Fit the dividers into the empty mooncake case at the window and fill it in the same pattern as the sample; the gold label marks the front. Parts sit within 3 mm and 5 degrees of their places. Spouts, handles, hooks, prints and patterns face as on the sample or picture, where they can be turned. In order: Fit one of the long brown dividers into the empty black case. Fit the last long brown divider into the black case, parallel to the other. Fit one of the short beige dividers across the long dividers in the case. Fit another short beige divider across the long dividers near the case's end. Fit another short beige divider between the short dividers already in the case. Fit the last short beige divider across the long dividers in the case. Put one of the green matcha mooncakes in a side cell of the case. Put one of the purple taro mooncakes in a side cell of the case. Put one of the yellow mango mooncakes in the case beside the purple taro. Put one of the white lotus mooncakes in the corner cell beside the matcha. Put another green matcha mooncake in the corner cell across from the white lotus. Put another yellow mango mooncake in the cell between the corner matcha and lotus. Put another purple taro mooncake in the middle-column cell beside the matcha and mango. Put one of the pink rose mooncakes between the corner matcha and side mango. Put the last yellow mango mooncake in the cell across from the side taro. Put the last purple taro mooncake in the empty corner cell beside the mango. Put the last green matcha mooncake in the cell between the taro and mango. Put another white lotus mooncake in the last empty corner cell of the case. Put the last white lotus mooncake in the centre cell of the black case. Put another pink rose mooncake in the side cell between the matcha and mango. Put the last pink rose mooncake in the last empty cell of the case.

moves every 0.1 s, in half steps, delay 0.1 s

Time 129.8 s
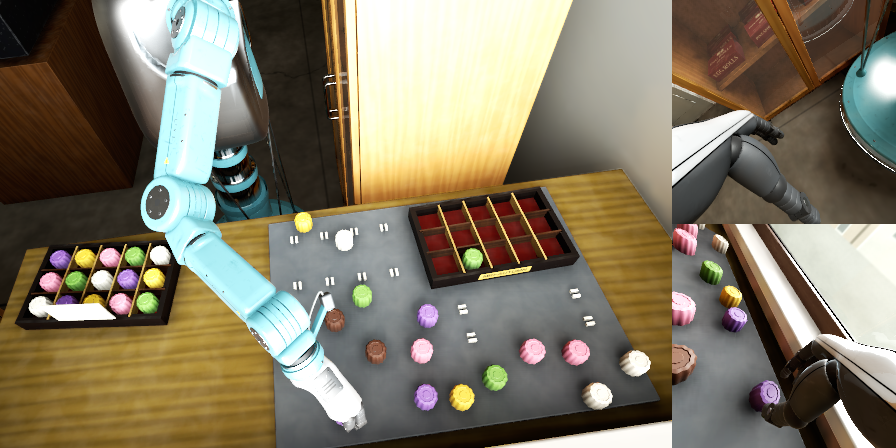C554 R492690291500600500564500424027t515517624i515576625m506544574e426639361 L389787565468594490411466471096t515512623i521394624m504394625e364665556

R500514500
R500526500500502500500
R500526500
R500518500
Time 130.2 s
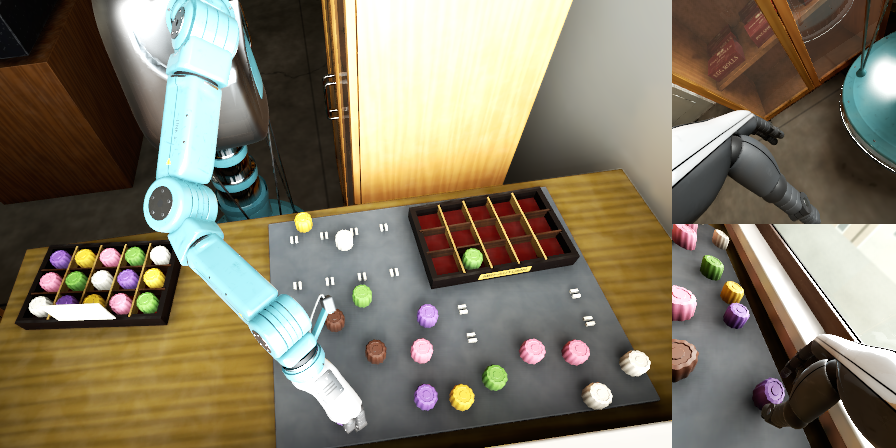C554 R492694291500600500564500423029t515517624i515577625m506544574e427641362 L389787565468594490411466471096t515512623i521394624m504394625e364665556

R499510502
hold
R500500500
hold
Rt500503500i500498500
R500502500t500505500i500496500
Ri500496500
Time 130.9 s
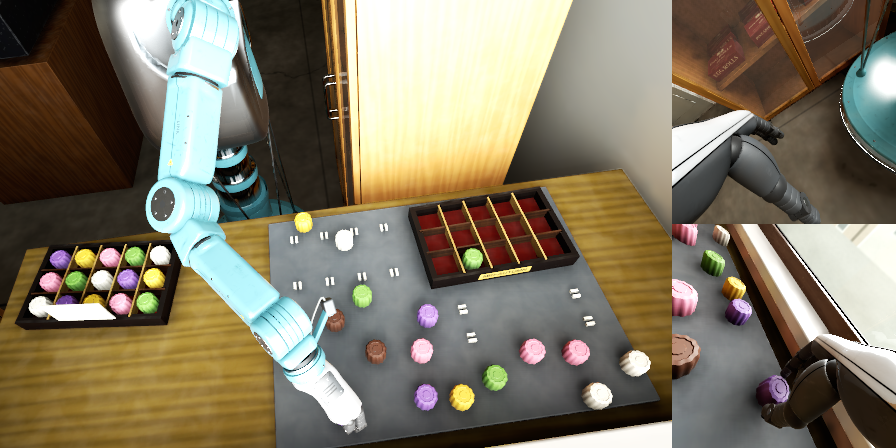C554 R492695291500600500564500423027t515518624i515576625m506544574e427641362 L389787565468594490411466471096t515512623i521394624m504394625e364665556

R500502500t500504500i500496500
Rt500504500i500496500
Rt500500501i500501500
Rt500502500i500497500
Rt500504499i500496499m500500497
Rt501506499i501494500
R500494500t500505499i501494499m500500497
